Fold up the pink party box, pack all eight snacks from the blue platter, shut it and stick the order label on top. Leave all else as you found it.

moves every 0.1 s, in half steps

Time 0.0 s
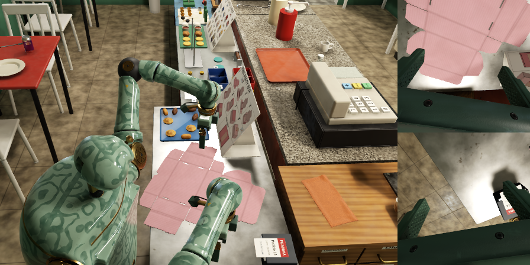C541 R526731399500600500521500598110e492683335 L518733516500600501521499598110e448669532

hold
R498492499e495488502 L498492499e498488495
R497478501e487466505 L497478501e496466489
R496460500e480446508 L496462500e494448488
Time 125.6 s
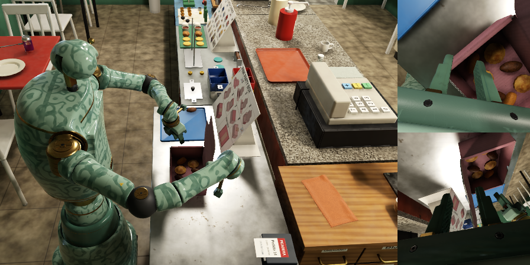C541 R528744478488581557401490494035e470705413 L491776560521596517566500425032e450738615

L510502605498512504500e437516567
L511504605499512502500
L511504605501514503500
L514502604501516503504
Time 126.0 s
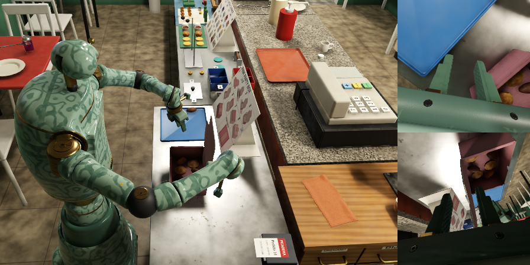C541 R528744478488582557401490494035e470705413 L492777583519597514558500419032e436740628

L515502603498516504500
L515502603498518504500e450496536
L517500604498518504500e457496528
L514502604498518504500
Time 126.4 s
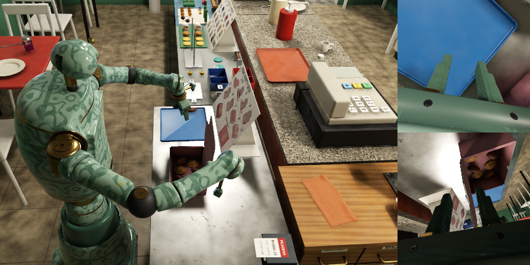C541 R528744478488582557401490494035e470705413 L496778606518598510547500412036e425739636

L514502604499518502500
L514500604501518503505
L515500603500518504500
L515502603498518504500
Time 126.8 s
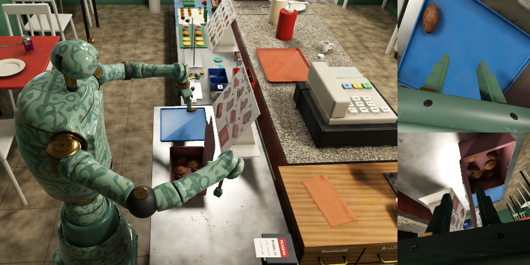C541 R528744478488582557401490494035e470705413 L498778629515599506535500406041e420736640

L517502604499518502500
L514500596499516502500
L508500557499510502500
L503500517
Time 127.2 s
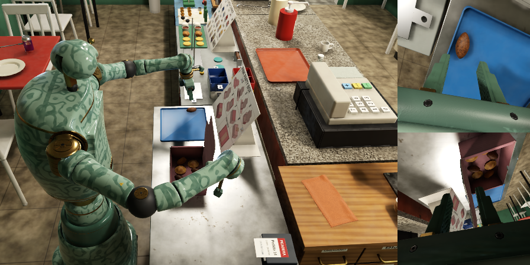C541 R528744479488582557401490494035e470705413 L500779647514599502525499403041e422734640

L500498500503500499500
hold
L501504498
L503532499
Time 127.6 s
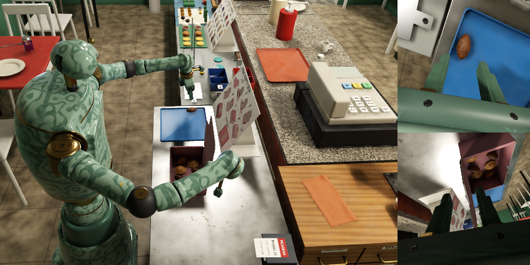C541 R528744478488582557401490494035e470705413 L501779648514599503524499403041e422734640

L505562498502498501500
L505570498
L504566497
L503556499501498498500
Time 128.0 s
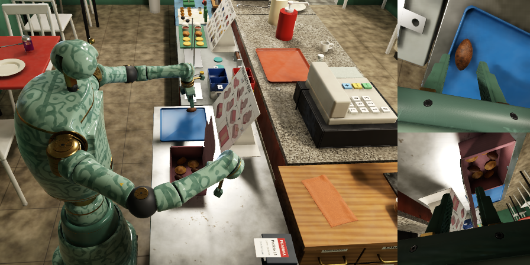C541 R528744479488582557401490494035e470705413 L502793648513599503525500403041e423740637

L502550501
L502528501
hold
hold
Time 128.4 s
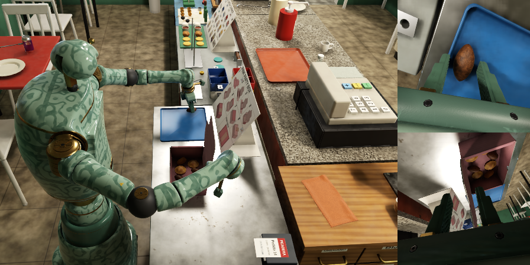C541 R528744479488582557401490494035e470705413 L502800648513599504526500403041e423742635

L500498500500500500497
hold
L500500500500500500497
hold
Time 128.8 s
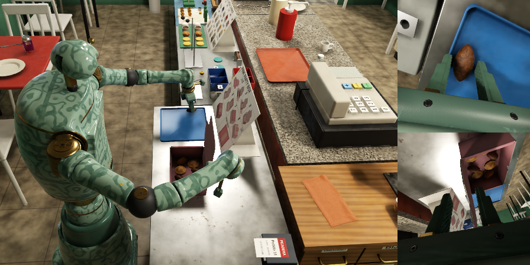C541 R528744478488582557401490494035e470705413 L502800648513599504526500403036e424742635

L498498499500500500497
hold
L498498499500500500497
hold
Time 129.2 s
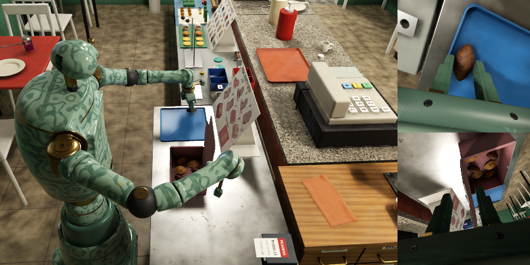C541 R528744478488582557401490494035e470705413 L502800648513599504526500403030e424742635

L500500500500500500497
hold
L500502500500500500497
hold
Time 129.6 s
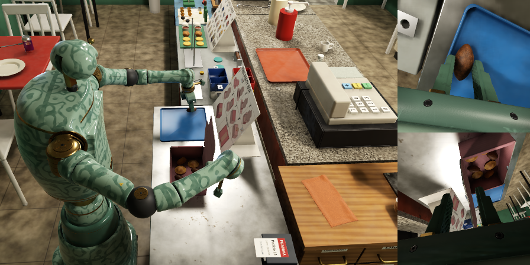C541 R528744478488582557401490494035e470705413 L502800648513599504526500403026e424742635

L497498501
L496478500
L496456500500500500497
L496444498
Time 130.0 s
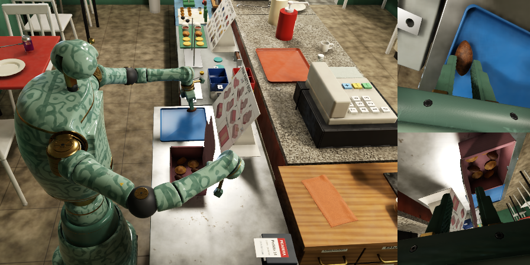C541 R528744479488582557401490494035e470705413 L502795648513599504526500403023e423740637

L496446498500500500497
L497466501
L498490499500500500497
hold
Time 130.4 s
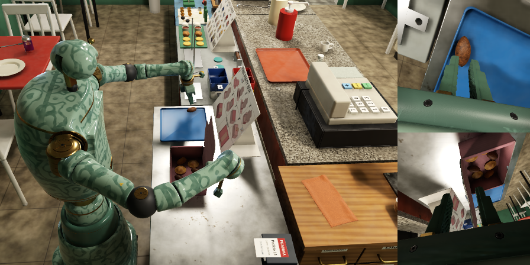C541 R528744478488582557401490494035e470705413 L501788648514599504526501403017e422738638

L498498499500500500497
L500500500
L500514500500500500497
L502530501e503518488
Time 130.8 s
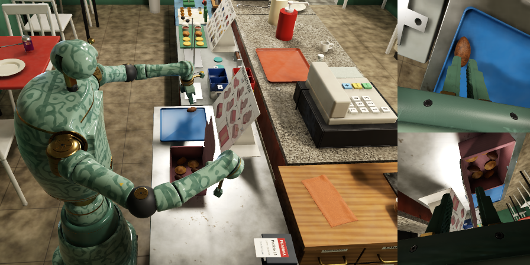C541 R528744478488582557401490494035e470705413 L502788648514599504526501403010e422738638

L502536501498500499497
L502536501
L502534501500500500497
L501534498502500501535
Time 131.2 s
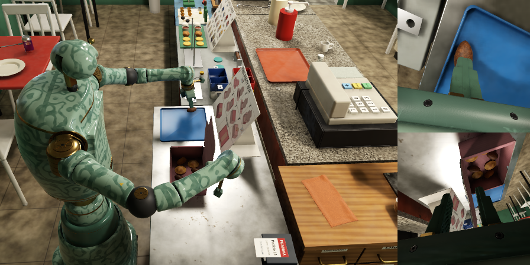C541 R528744479488582557401490494035e470705413 L502797648514599503526500403000e423742635

L501522498
hold
hold
L496504503
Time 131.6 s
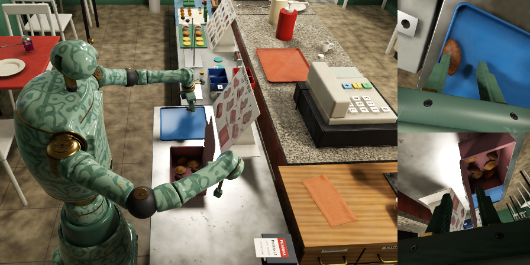C541 R528744478488581557401490494035e470705413 L503798647514599504526501403040e424742635

L495470502
L493428501
L491404500
L490406497
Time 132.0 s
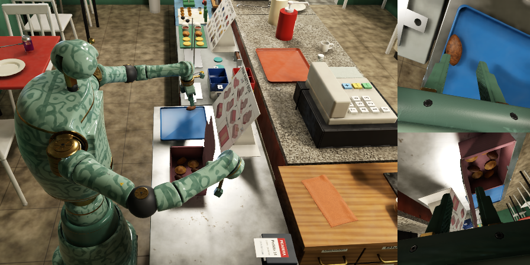C541 R528744479488582557401490494035e470705413 L502789648514599504526501403040e422738638

L494442499
hold
L500496500
hold
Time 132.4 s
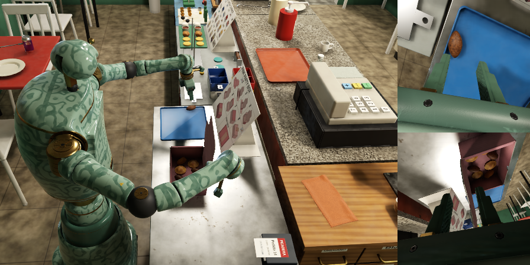C541 R528744479488582557401490494035e470705413 L501779648513599504526500403040e422735640

hold
hold
L496494518500500500510
L493490532
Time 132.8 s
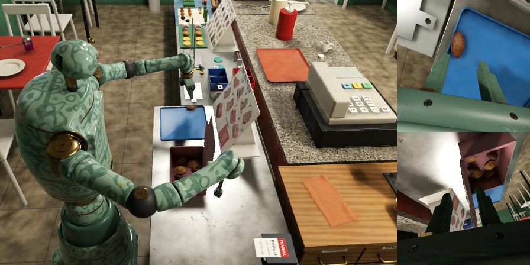C541 R528744478488582557401490494035e470705413 L500778650513599504526500403050e422734640

L495492524
hold
hold
hold
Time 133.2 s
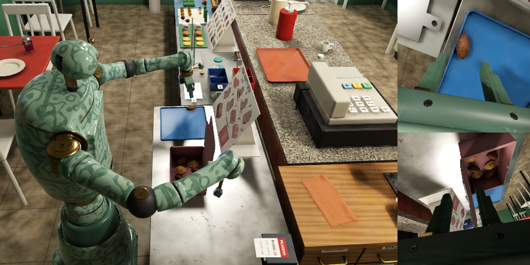C541 R528744478488582557401490494035e470705413 L500777652513599504526500403050e422734641

hold
hold
L502534501500504500497
L504568502500506500500
L504578500501506498500
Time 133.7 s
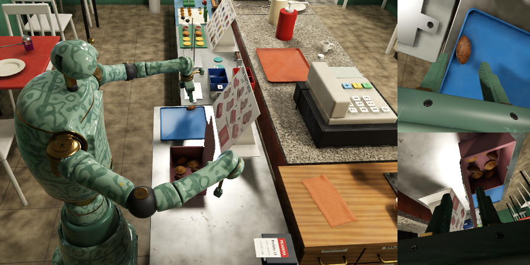C541 R528744478488582557401490494035e470705413 L501787652513599503523500403047e422736639

L504570500501504498500
L504560502
L502552501
L502532501501502498500
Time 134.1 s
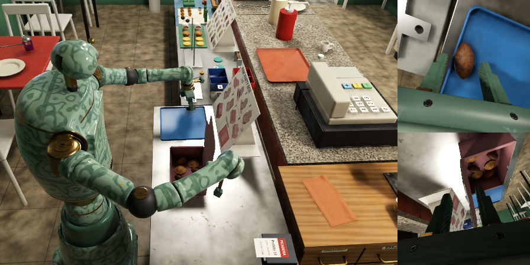C541 R528744478488582557401490494035e470705413 L501799652513599503522500402047e423742636

hold
hold
L498498499500500500497
hold
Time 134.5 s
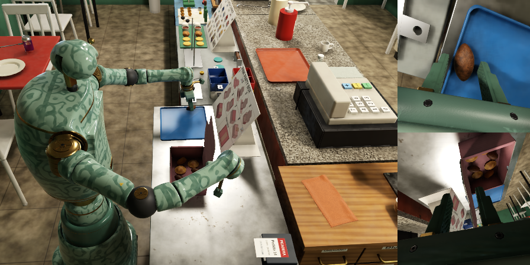C541 R528744478488582557401490494035e470705413 L501800652514599503521500402044e423742635

L500498500500500500497
hold
L498498499500500500497
hold
